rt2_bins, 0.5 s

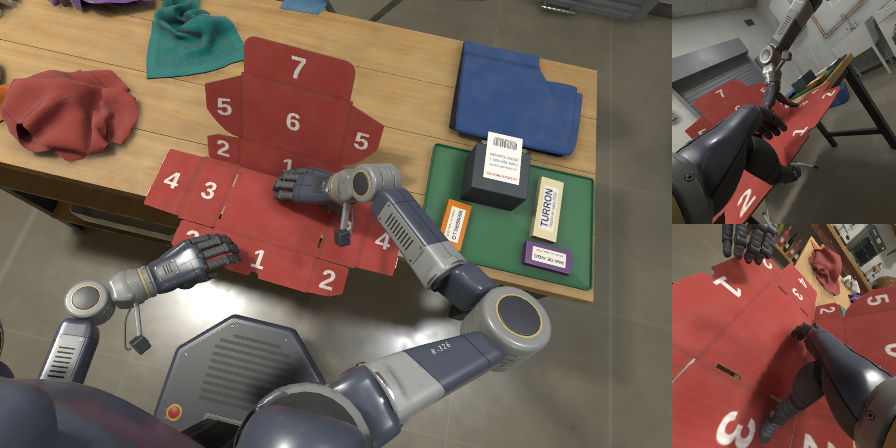R 477 -114 784, 9 1 -100, 5 100 2, 96, tips 15 -31 110, 21 126 110, 4 127 110, -12 128 107, -30 122 87. L 300 26 802, 41 -45 -79, -52 60 -61, 60, tips 15 -9 125, 21 -84 125, 4 -84 125, -12 -85 122, -27 -87 109. Base. Camera 165 -201 1610, 33 3 -95, 23 -97 5

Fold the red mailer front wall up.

0 127 129 111 128 128 129 0 128 132 130 128 125 130 128 127 128 128 128 128 128 128 128 130 125 122 127 128 131 94 128 128 128 128 128 128 128 128 128 128 128 128 128 128 128 128 128 128
